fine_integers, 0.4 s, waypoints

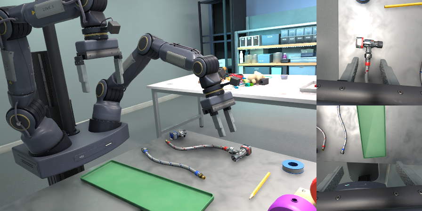R 474 -129 286, 0 0 -100, 0 -100 0, 110. L 704 155 81, 34 -8 -94, -21 -98 0, 45. Camera 1044 -550 380, -64 72 -24, 76 64 -11
47351,-12911,28574,-31414,-11,16,11000,70425,15482,8071,30371,-3290,5417,4469

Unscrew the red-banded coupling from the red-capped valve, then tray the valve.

47339,-12912,28580,-31412,-10,4,11000,70732,15378,7655,30358,-3320,5606,3769
